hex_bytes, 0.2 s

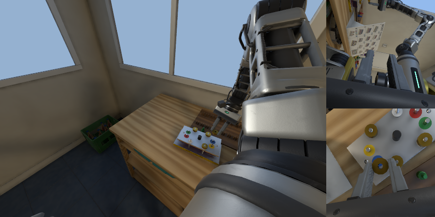R 267 412 375, -39 88 -26, -56 0 83, 27. L -251 320 40, 92 0 40, 0 -100 -1, 25. Base. Camera 1321, 0 59 81, 100 0 0

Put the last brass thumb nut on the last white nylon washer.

9CC8C68E66007F6BD1FFF800800800800800800C66800800800
